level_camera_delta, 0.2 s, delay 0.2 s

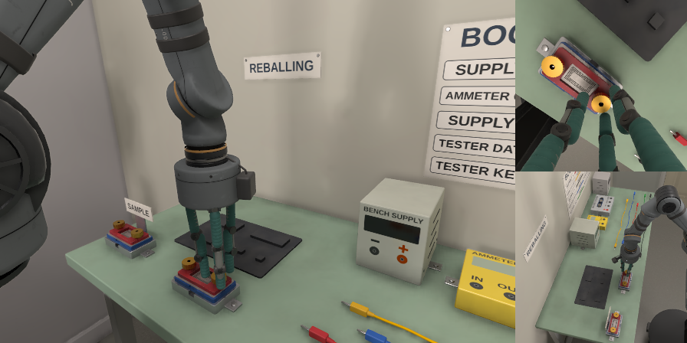R -81 326 452, 0 100 0, 71 -1 71, 34. Base. Camera 384, -1 31 95, 100 4 0

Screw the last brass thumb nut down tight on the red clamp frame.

R500499500500398500500 B500500500
